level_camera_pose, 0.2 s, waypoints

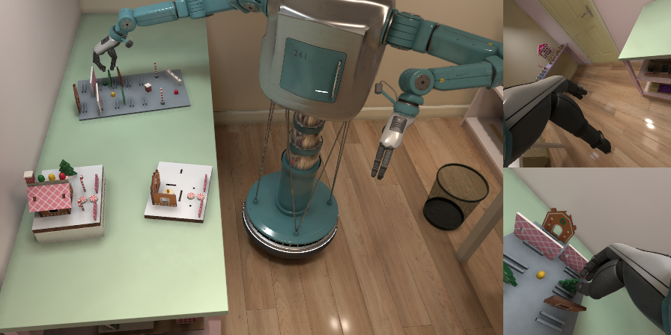R -519 1064 1505, 0 100 1, -98 0 -18, 15, tips 15 32 124, 21 62 126, 4 63 125. L 399 849 836, 0 100 0, 39 0 92, 96, tips 15 12 123, 21 -106 124, 4 -106 125. Base. Camera 1162, 4 73 68, 100 -6 0
R370766626500600501402500482015t500500500i500500500m500500500 L600712459500600500539500592096t500500500i500500500m500500500 B500500500

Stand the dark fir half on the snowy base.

R370773626500600501402500482016t500499500i500501500
